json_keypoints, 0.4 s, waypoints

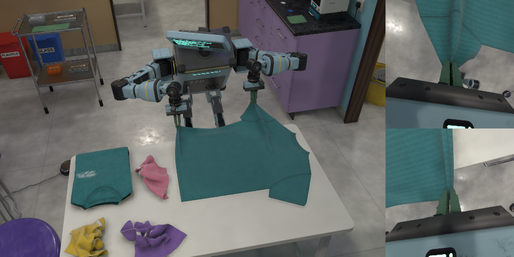R 491 -220 858, 25 0 -97, -2 -100 0, 5. L 403 233 884, 24 0 -97, -1 -100 -1, 4. Base. Camera 2050 -341 2172, -75 10 -65, 17 98 -5
{"right": {"points": [461.0, -219.6, 974.5, 490.8, -207.5, 858.2, 490.4, -232.7, 858.2]}, "left": {"points": [374.4, 232.3, 1000.0, 403.3, 220.9, 883.4, 403.5, 244.6, 883.6]}, "base": [0.0, 0.0, 0.000]}

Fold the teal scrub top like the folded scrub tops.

{"right": {"points": [459.2, -219.5, 974.6, 488.8, -206.4, 858.2, 488.4, -233.4, 858.2]}, "left": {"points": [373.2, 232.8, 1000.2, 401.4, 223.1, 883.6, 401.5, 243.3, 883.7]}, "base": [-0.2, 0.0, 0.000]}
